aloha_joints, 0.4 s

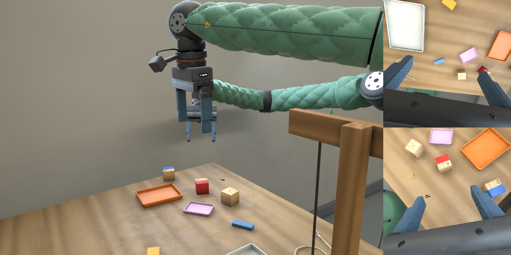R joints 34 75 -21 110 103 -75 -37, 704 -486 147, 31 52 -80, 88 -47 4, 77. L joints 106 5 -90 63 104 -98 59, 887 -156 303, 0 0 -100, 0 -100 0, 110. Torso joints 537. Camera 1170 443 467, -41 -88 -26, -90 43 -5
[1.853, 0.087, -1.573, 1.096, 1.808, -1.711, 1.026, 1.00, 0.587, 1.316, -0.364, 1.917, 1.793, -1.309, -0.646, 0.70, 0.537]

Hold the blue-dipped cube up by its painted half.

[1.855, 0.091, -1.571, 1.105, 1.808, -1.712, 1.031, 1.00, 0.691, 1.133, -0.380, 1.573, 1.905, -1.514, -0.999, 0.66, 0.537]
